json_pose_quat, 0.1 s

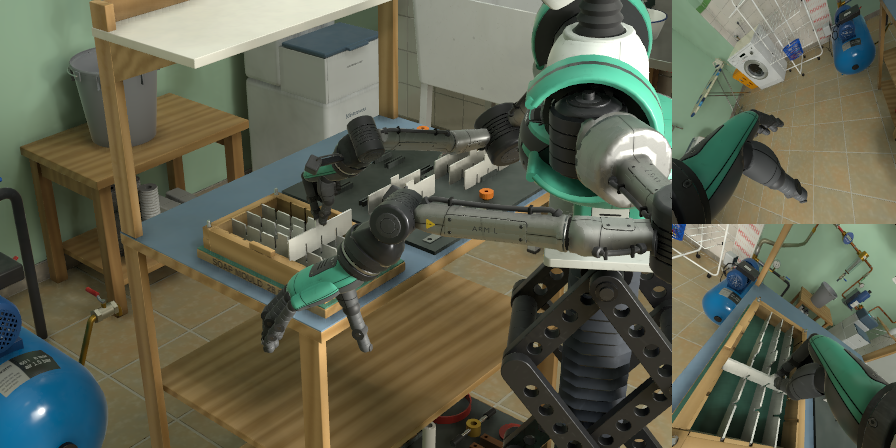R 485 -150 927, 6 -3 -100, 79 -61 6, 0, tips 15 38 125, 17 51 125, 7 44 65, -10 42 57, -22 41 52. L 336 449 1069, 0 0 -100, -100 0 0, 96, tips 15 12 123, 21 -106 124, 4 -106 125, -13 -107 122, -28 -104 102. Base. Camera 46 1548 1833, 21 -86 -47, -98 -22 -3
{"right": {"position": [0.485, -0.150, 0.927], "rotation": [0.026, 0.897, 0.440, 0.019], "gripper": 0.000, "thumb": [0.015, 0.038, 0.125], "index": [0.017, 0.051, 0.125], "middle": [0.007, 0.044, 0.065], "ring": [-0.010, 0.042, 0.057], "little": [-0.022, 0.041, 0.052]}, "left": {"position": [0.336, 0.449, 1.069], "rotation": [0.001, -0.707, 0.707, -0.002], "gripper": 0.096, "thumb": [0.015, 0.012, 0.123], "index": [0.021, -0.106, 0.124], "middle": [0.004, -0.106, 0.125], "ring": [-0.013, -0.107, 0.122], "little": [-0.028, -0.104, 0.102]}, "base": [0.000, 0.000, 0.000]}

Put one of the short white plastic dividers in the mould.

{"right": {"position": [0.485, -0.150, 0.923], "rotation": [0.027, 0.897, 0.440, 0.019], "thumb": [0.016, 0.047, 0.122], "index": [0.017, 0.050, 0.124], "ring": [-0.011, 0.043, 0.057], "little": [-0.021, 0.040, 0.053]}}
